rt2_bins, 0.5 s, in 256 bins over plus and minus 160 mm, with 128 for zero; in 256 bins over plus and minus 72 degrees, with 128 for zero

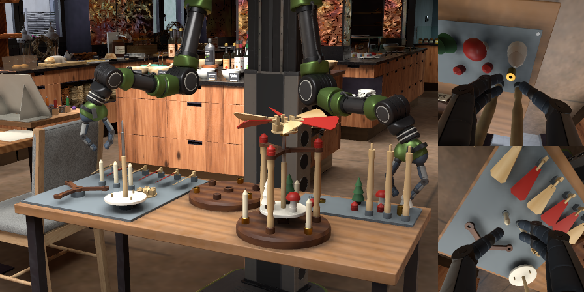R 566 -277 137, -11 8 -99, -80 59 14, 24, tips 0 -21 145, 12 20 146, -12 20 146. L 290 661 66, 18 -7 -98, -16 98 -9, 27, tips 0 22 145, 12 -21 146, -12 -21 146. Base. Camera 1865 1199 539, -78 -59 -21, -60 80 -1

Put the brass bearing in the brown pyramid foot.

0 127 127 128 128 128 128 204 128 128 128 128 128 128 128 128 128 128 128 126 128 128 128 200 128 128 128 128 128 128 128 128 128 128 128 128
